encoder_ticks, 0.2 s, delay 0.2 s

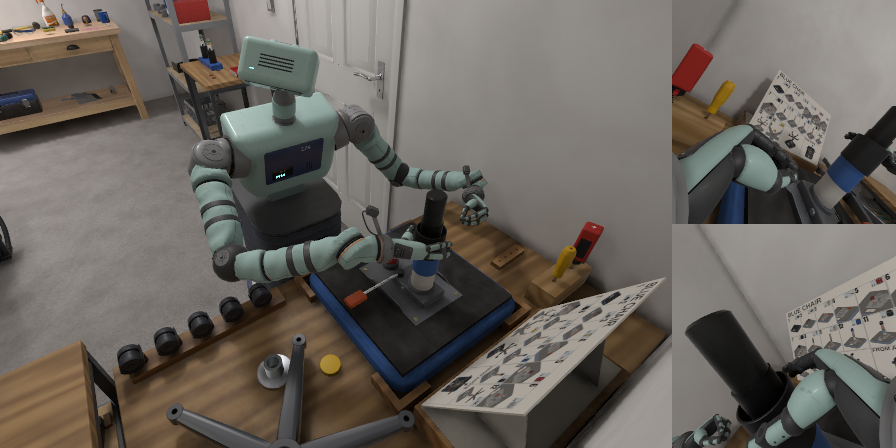R joints 78 27 -44 83 95 -37 69, 600 141 282, -32 91 -25, 94 33 -3, 81, tips 13 -10 103, 18 85 106, 4 88 106. L joints 14 36 30 98 130 -75 43, 515 360 187, 16 -98 -9, -99 -17 0, 0, tips 12 -34 104, 18 -42 105, 4 -41 105. Torso joints 120. Base. Camera 1040 -335 839, -68 36 -64, 49 87 -3
2939,2358,1548,2989,3124,1626,2832,81,13,-10,103,18,85,106,4,88,106,2209,2455,2393,3165,3523,1200,2534,0,12,-34,104,18,-42,105,4,-41,105,120,0,0,2048

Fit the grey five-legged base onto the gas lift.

2936,2386,1568,2996,3171,1602,2809,81,13,-10,104,18,88,104,4,88,106,2209,2455,2392,3165,3522,1200,2534,0,13,-37,103,17,-40,104,3,-40,105,120,0,0,2048
